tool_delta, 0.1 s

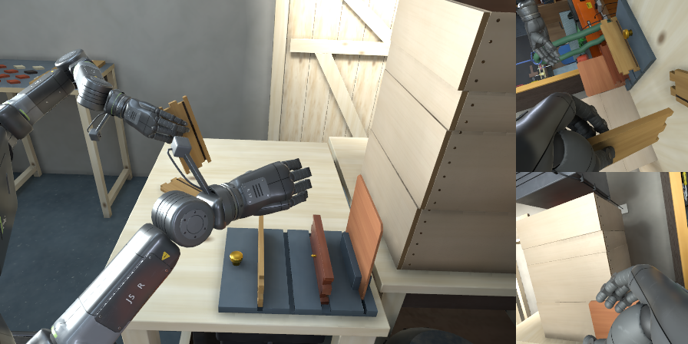R 55 358 566, 32 45 83, 88 -47 -9, 44, tips 15 18 124, 21 76 125, 4 76 125, -12 77 122, -27 79 109. L -197 431 870, 77 45 45, -51 0 86, 4, tips 16 -39 124, 22 -59 123, 3 -56 119, -13 -81 122, -27 -83 109. Base. Camera 642, 2 53 85, 100 -4 0

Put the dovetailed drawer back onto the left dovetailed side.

R499501500500500500499t500500500i500500500m500500500r500500500l500500500 L500499501500500500496t504470485i499513494m502510494r500500500l500500500 B495463566
